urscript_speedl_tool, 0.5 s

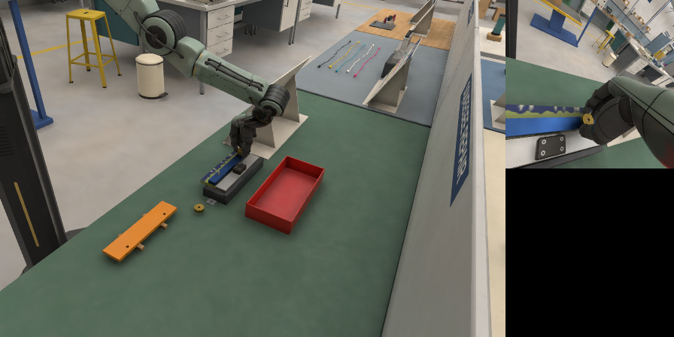R 26 638 1010, 1 100 1, -48 0 88, 20, tips 20 36 149, 30 75 150, 8 74 149, -13 51 68. Base. Camera 712, 6 57 82, 100 -10 0

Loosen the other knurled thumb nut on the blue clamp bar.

speedl(in_tool([-0.001, 0.000, 0.001, 0.01, 0.00, 0.32]), a=5)
rq_move(207)
set_thumb([-0.002, -0.025, 0.006])
set_index([0.002, 0.013, 0.003])
set_middle([0.001, 0.010, 0.003])
set_ring([0.000, 0.000, 0.000])
set_base([0.000, 0.000, 0.000])
